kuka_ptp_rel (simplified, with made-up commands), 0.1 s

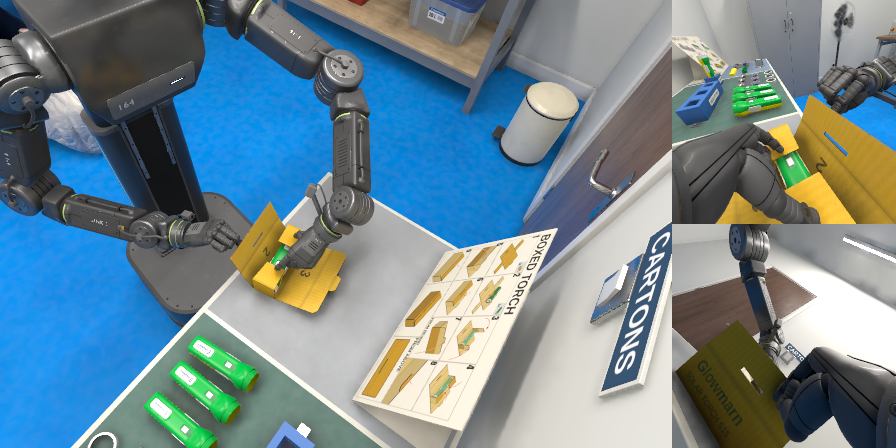R joints -15 20 -25 116 -25 7 24, 435 -38 85, 79 40 -46, 30 41 86, 0, tips 18 37 67, 15 38 104, 5 37 63, -8 33 56, -18 33 50. L joints 71 25 -90 66 121 -63 -34, 504 33 65, -50 -9 -86, -31 95 8, 53, tips 18 7 103, 13 -80 105, 5 -37 62, -8 -34 56, -18 -33 50. Torso joints 729. Base. Camera 865 -252 917, -34 41 -84, 69 72 8

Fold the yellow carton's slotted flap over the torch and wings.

R: PTP_REL {A1 1.54, A2 -1.17, A3 -0.57, A4 -0.32, A5 0.57, A6 -3.37, A7 0.50}
L: SET_index({index_x 1.2, index_y 0.0, index_z -0.1})
